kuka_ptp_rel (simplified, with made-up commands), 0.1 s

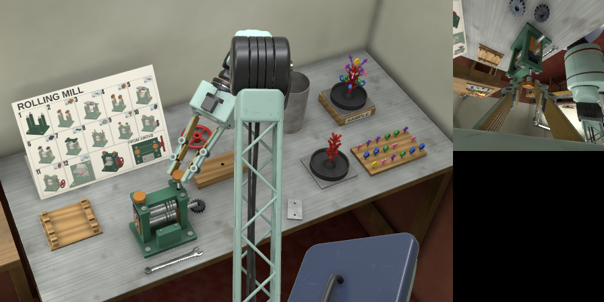R joints 117 40 95 28 94 25, -91 -602 219, 72 38 -58, -47 88 0, 32. Torso joints 33. Base. Camera 411 469 1611, -34 -58 -74, -88 47 4

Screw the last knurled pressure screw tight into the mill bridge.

PTP_REL {A1 -0.01, A2 0.10, A3 0.08, A4 0.00, A5 -0.16, A6 -0.08}
GRIP(0.0)
